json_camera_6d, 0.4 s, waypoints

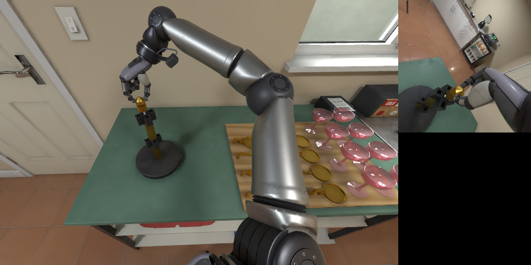R -176 -100 462, -3 71 70, -94 22 -26, 11, tips 12 23 104, 12 56 105, 5 38 53, -8 36 47. Base. Head -37 46. Camera 576, 0 -69 -72
{"arm": {"position": [-0.176, -0.100, 0.462], "rotation": [0.335, 0.666, -0.667, -0.942, 0.217, -0.256], "gripper": 0.011, "thumb": [0.012, 0.023, 0.104], "index": [0.012, 0.056, 0.105], "middle": [0.005, 0.038, 0.053], "ring": [-0.008, 0.036, 0.047]}, "base": [0.000, 0.000, 0.000], "head": [-0.641, 0.802]}

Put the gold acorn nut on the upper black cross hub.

{"arm": {"position": [-0.173, -0.100, 0.460], "rotation": [0.335, 0.666, -0.667, -0.942, 0.217, -0.256], "gripper": 0.000, "thumb": [0.014, 0.036, 0.101], "index": [0.015, 0.042, 0.101], "middle": [0.005, 0.037, 0.053], "ring": [-0.008, 0.036, 0.047]}, "base": [0.000, 0.000, 0.000], "head": [-0.640, 0.802]}
